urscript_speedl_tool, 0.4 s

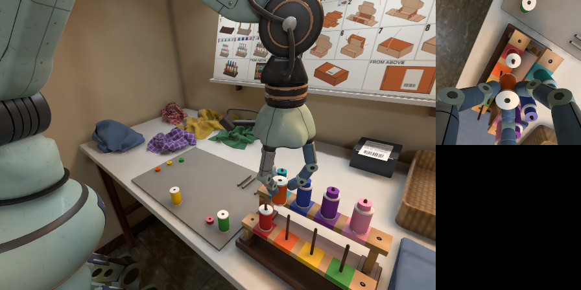R 93 247 316, 0 100 0, 69 0 72, 22, tips 0 -20 146, 15 9 146, -17 10 146. Base. Camera 1228, -4 46 89, 100 8 0

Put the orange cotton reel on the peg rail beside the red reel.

speedl(in_tool([-0.051, -0.006, 0.023, 0.00, 0.00, 0.00]), a=5)
rq_move(242)
set_thumb([0.000, 0.000, 0.000])
set_index([0.000, 0.000, 0.000])
set_middle([0.000, 0.000, 0.000])
set_base([0.000, 0.000, 0.000])
